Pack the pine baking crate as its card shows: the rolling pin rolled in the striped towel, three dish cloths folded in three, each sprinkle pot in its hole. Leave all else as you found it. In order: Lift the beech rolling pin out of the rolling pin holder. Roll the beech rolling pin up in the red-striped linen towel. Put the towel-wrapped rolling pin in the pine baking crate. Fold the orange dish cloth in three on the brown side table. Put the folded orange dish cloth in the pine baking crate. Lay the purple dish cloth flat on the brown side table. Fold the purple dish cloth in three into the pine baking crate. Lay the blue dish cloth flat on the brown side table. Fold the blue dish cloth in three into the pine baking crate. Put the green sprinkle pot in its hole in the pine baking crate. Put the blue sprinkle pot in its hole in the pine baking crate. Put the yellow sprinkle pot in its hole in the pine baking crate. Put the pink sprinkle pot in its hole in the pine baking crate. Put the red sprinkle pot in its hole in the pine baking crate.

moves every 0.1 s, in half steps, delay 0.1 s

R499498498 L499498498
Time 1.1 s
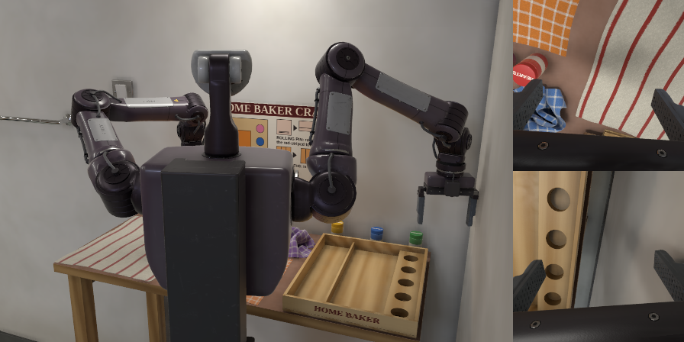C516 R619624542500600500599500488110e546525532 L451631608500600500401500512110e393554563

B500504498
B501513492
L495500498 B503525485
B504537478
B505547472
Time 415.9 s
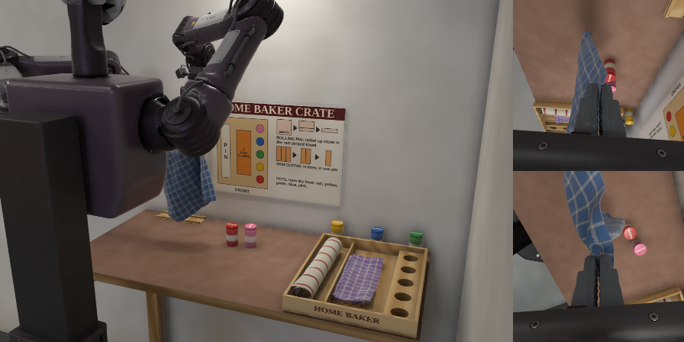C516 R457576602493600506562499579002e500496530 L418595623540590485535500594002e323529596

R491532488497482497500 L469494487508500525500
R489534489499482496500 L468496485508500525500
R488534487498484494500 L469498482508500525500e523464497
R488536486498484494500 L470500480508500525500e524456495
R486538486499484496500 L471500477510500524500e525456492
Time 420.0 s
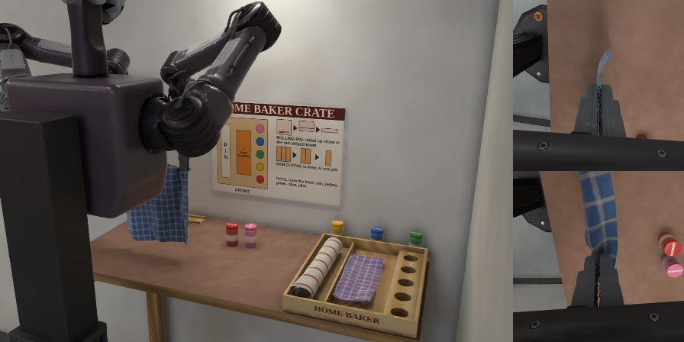C516 R448600585496599490535511593002e500503539 L398600604496599490535511593002e331514594

R487512456491500504500 L487512456490500502500e496504500
R485512452491500504500 L485512452490500502500
R485512452493500503500e507506501 L484514450493500503500
R486514454493500503500 L486512454493500503500
R488514460493500503500 L489512461491500504500
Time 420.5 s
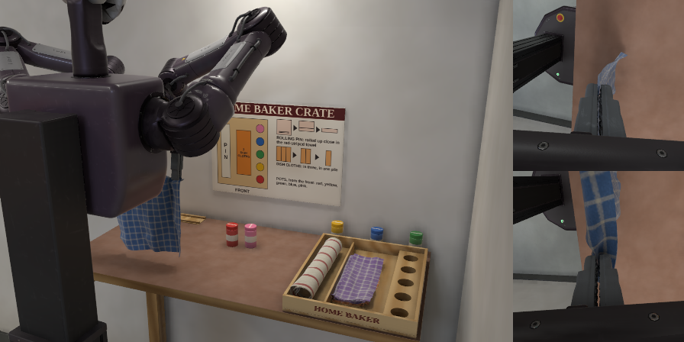C516 R444604573493598482535520592002e503506539 L394604592493598482535519592002e328516593

R492514469493500503500 L490514470493500503500
R497516486494498502500 L496516484494500502500
R502520499496500501500 L502520499496500501500
R508522514498500501500 L506522515
R512524525 L510524526
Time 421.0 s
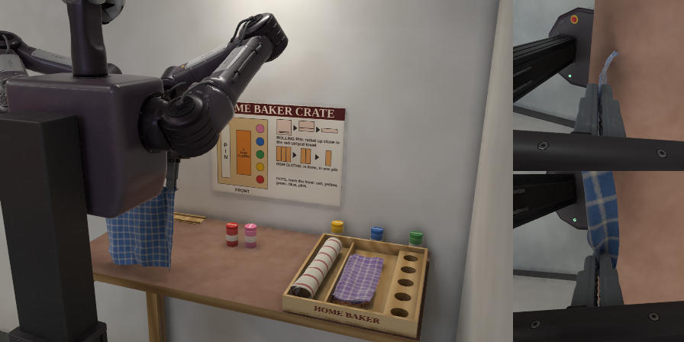C516 R442609567491597476534526590002e504509542 L391609587491597476534526590002e328519595

R512526530 L514524529
R513526532 L514524529e532500515
R514524529502500499500 L512524530
R512522525504500499500 L511522528504500499500
R510522526504500500500e487508512 L512522525
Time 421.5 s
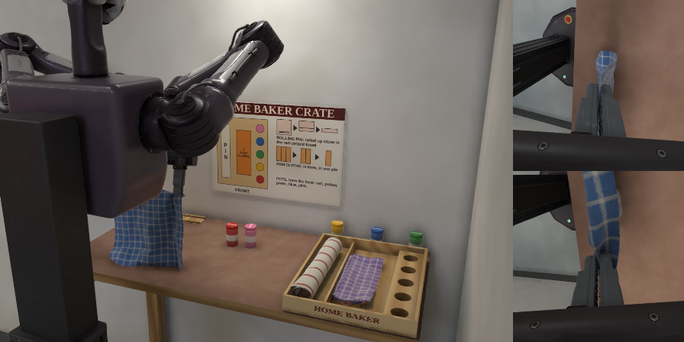C516 R445616576491597475534526590002e501513546 L395616595490597476534526590002e334520599

R511522528504500500500 L510522526504500499500
R513522527504500499500 L511522528504500499500
R512522525504500499500 L514520529504500499500
R511522528 L513522527504500500500
R511524528504500499500 L510522526504500500500
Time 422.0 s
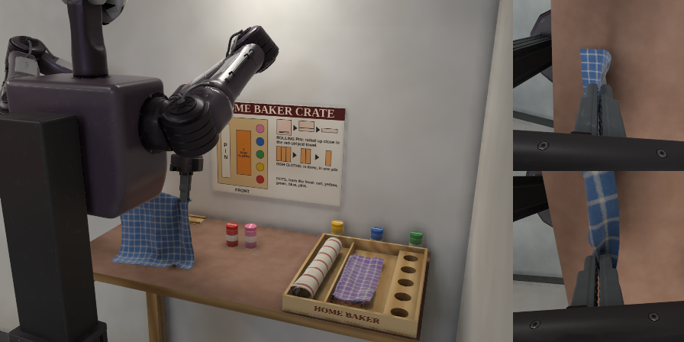C516 R448623584492597479534523591002e498516549 L398623604492597478534523591002e339522602

R510524526506500498500 L510524526506500498500
R512524525506500498500 L510524526e510524513
R512524523504500500500 L510524524504500499500e512526514
R510524524506500500500 L510524524506500498500e518520512
R512526525506500498500 L512524525506500498500e513522512
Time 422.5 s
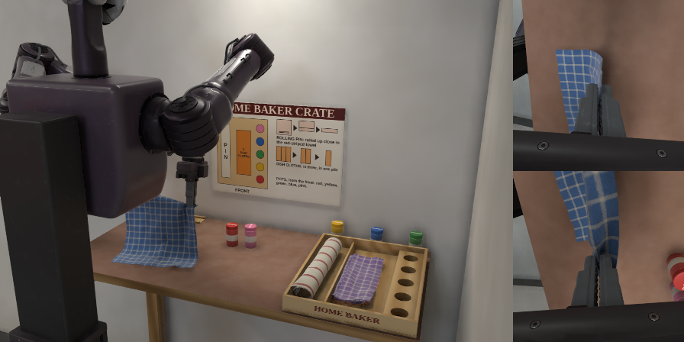C516 R451630593493598482535519592002e496521553 L401630612493598482535519592002e343527605

R512526523506500498500 L512526523506500498500e512530513
R510526524506500498500 L510526524506500500500e513526512
R510526524506500498500 L510526524506500498500
R510526524506500500500 L512526523506500498500
R512526523506500500500e498536512 L512526523506500498500e517520510
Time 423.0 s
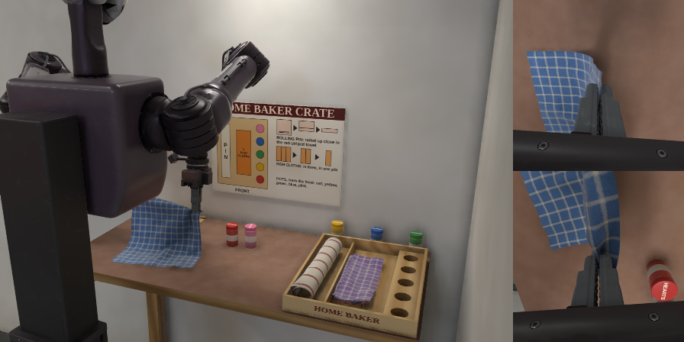C516 R454638600495599487535514593002e493525556 L404638620495599487535514593002e346533608

R512526523506500498500e496538512 L512524523506500498500e513530510
R512526523504500499500e494538513 L510526524506500498500e516530509
R510526524504500499500e494540511 L508526525e519522510
R509526522504500499500e491534510 L510526524504500499500
R509526522506500498500e491536510 L512526523506500498500
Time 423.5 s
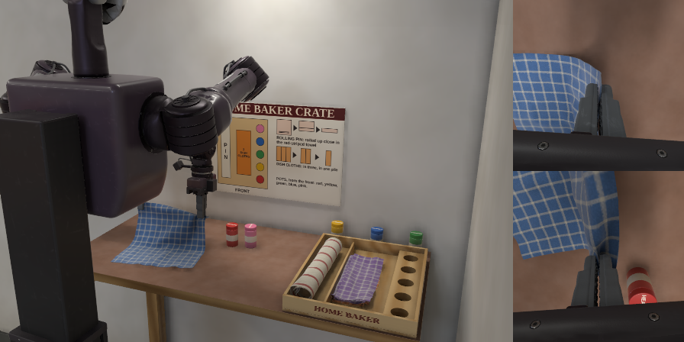C516 R457646608496600491535510593002e493535559 L407646627496599491535510593002e349539610

R509526522e493540509 L511526522506500500500
R511528522504500499500e487536510 L509526522
R511528522504500499500e488536509 L509526522504500499500
R510526524506500498500e488542507 L509526522506500498500
R509526522e484540509 L511528522
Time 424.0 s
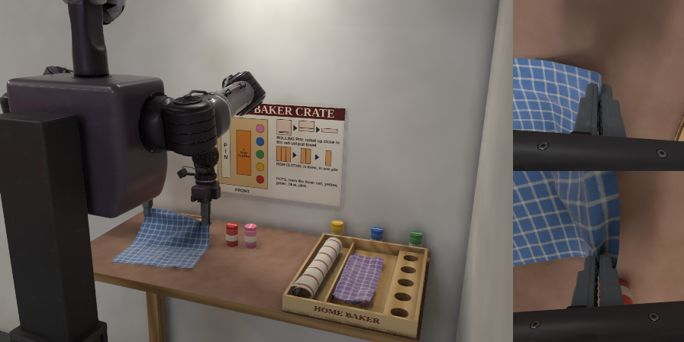C516 R460654615498600494536506593002e491544562 L409654634497600494535506593002e354544611

R509526522504500500500e483536507 L509526522504500499500
R512528523506500500500e485540506 L510526524506500498500
R509528522e476540505 L512526523
R509526522504500499500e472540505 L512526523504500499500
R512524523504500499500e471544503 L510524524504500499500
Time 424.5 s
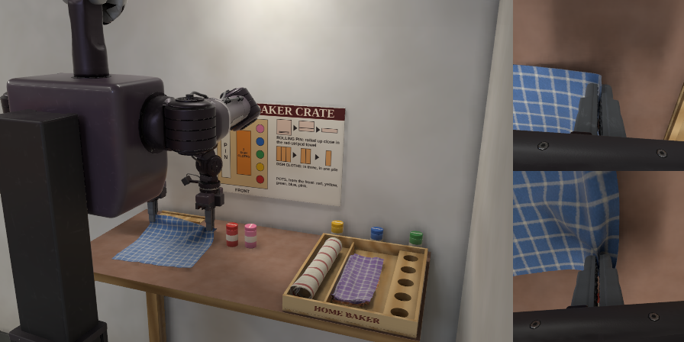C516 R462662622499600498536503593002e487554563 L412662642499600498536503593002e360549612

R512524523504500499500e465546503 L510522524504500499500
R511520522e458542502 L509518522e522534500
R507514519e453538502 L508514520
R505508513 L505510513
R504502505 L505504507
